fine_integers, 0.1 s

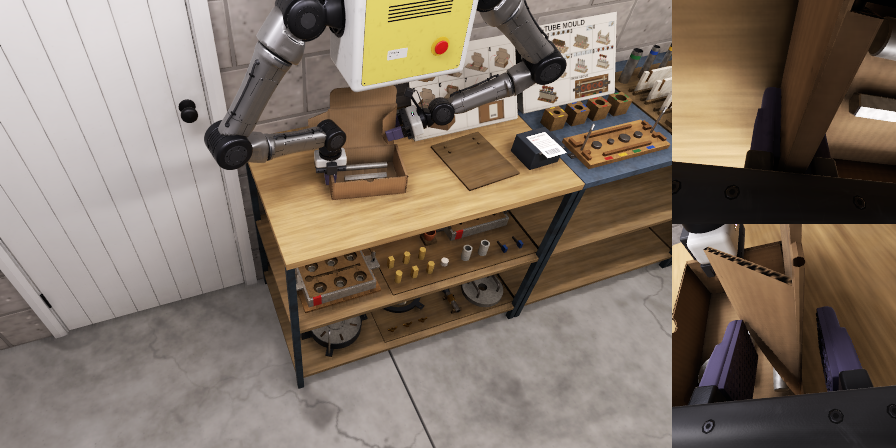R 120 -63 139, 20 92 -33, 98 -21 0, 47. L 78 149 28, 0 0 -100, -20 -98 0, 9. Base. Camera -1050 548 1153, 62 -23 -75, -34 -94 1
11968,-6271,13861,-16326,-13172,-11533,4670,7772,14901,2803,-31232,3122,75,906,0,0,0

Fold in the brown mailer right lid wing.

12055,-6312,13873,-16396,-13287,-11512,670,7742,14824,2799,-31232,3221,71,0,1,-20,1
